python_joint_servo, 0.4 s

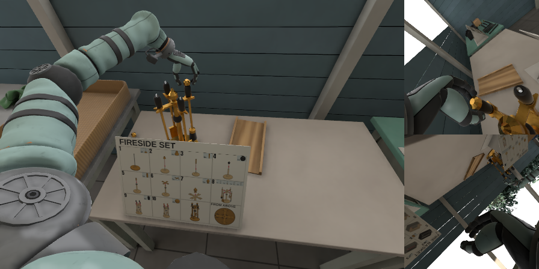R joints -19 65 9 113 -20 13 -14, 460 -437 318, 97 -26 -1, 26 96 -5, 16, tips 13 25 105, 20 54 105, 6 53 105. L joints 62 73 -46 65 133 -81 -22, 567 418 335, -1 1 -100, -70 71 1, 33, tips 12 -16 105, 21 -62 106, 5 -61 105. Torso joints 290. Base. Head 32 44. Camera 101 44 701, 56 38 -73, 53 -85 -4
right.servo_j([-0.325, 1.131, 0.163, 1.965, -0.357, 0.223, -0.251])
right.gripper.move(0.016)
right.move_thumb(0.013, 0.025, 0.105)
right.move_index(0.020, 0.054, 0.105)
right.move_middle(0.006, 0.053, 0.105)
left.servo_j([1.075, 1.281, -0.805, 1.139, 2.320, -1.420, -0.379])
left.gripper.move(0.033)
left.move_thumb(0.012, -0.016, 0.105)
left.move_index(0.021, -0.062, 0.106)
left.move_middle(0.005, -0.061, 0.105)
torso.move(0.290)
base.move(0.000, 0.000, 0.000)
head.move(0.559, 0.760)

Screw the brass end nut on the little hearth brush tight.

right.servo_j([-0.324, 1.132, 0.163, 1.965, -0.356, 0.221, -0.249])
right.move_middle(0.006, 0.054, 0.105)
left.servo_j([1.123, 1.443, -1.006, 1.549, 1.665, -1.116, 0.771])
left.gripper.move(0.034)
left.move_index(0.020, -0.062, 0.106)
left.move_middle(0.005, -0.062, 0.105)
head.move(0.557, 0.760)
